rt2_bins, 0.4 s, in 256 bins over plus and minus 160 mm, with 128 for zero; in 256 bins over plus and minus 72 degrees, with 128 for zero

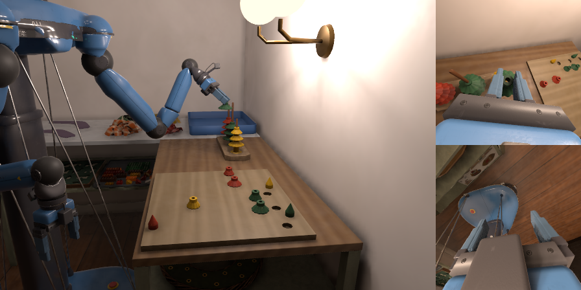R 202 -227 763, 0 0 -100, -8 -100 0, 94. L 518 507 1077, 76 -4 -65, -5 -100 1, 25. Base. Camera 794 -830 1276, -22 93 -29, 97 23 1

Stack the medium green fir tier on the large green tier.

0 128 128 128 128 128 128 0 135 202 146 128 128 149 254 128 128 128
